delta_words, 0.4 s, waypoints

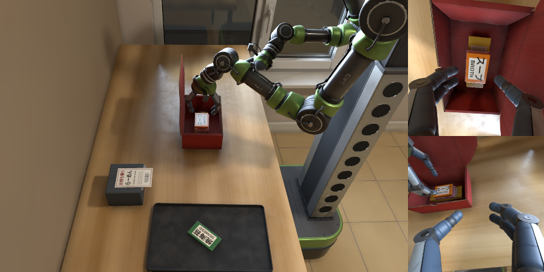R 171 780 1097, -71 70 -6, 1 9 100, 47, tips 0 -33 145, 12 32 146, -12 32 147. L 23 827 945, -1 100 0, -100 -1 0, 65, tips 0 43 145, 12 -40 147, -12 -40 147. Base. Camera 928, 2 72 70, 100 -3 0

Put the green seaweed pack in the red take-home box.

R right 0 tipaway 0 open 1t500500500i500500500m500500500 L right 6 up 33 near 117 ccw 8 open 1t500499500i500500500m500499500 B500500500
